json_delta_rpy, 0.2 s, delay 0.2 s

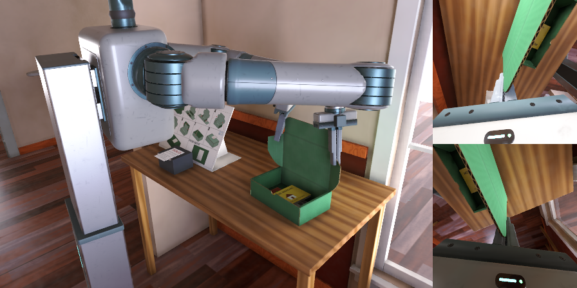R 630 -236 202, -6 -19 -98, 93 -37 1, 2. L 604 29 203, -10 18 -98, -84 -54 -1, 2. Base. Camera -199 -924 729, 44 80 -41, 86 -50 -4

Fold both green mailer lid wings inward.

{"right": {"position": {"x": -4.5, "y": 1.9, "z": -0.2}, "rotation": {"roll": 0.7, "pitch": -1.2, "yaw": -7.8}, "grip": 0.00}, "left": {"position": {"x": -4.4, "y": -3.5, "z": -1.3}, "rotation": {"roll": -0.2, "pitch": -0.9, "yaw": 8.1}, "grip": 0.00}}
